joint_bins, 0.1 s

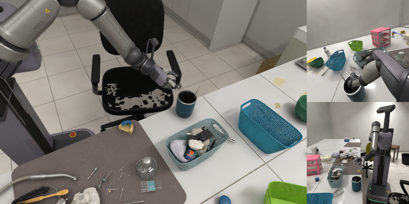R joints 131 -8 0 101 65 50 48, 627 -234 201, 91 -8 -42, -8 -100 0, 25, tips 13 13 91, 13 65 92, 5 37 62, -8 34 55. Torso joints 748. Camera 356 -743 703, 21 63 -74, 96 -27 4

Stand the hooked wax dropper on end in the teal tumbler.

done
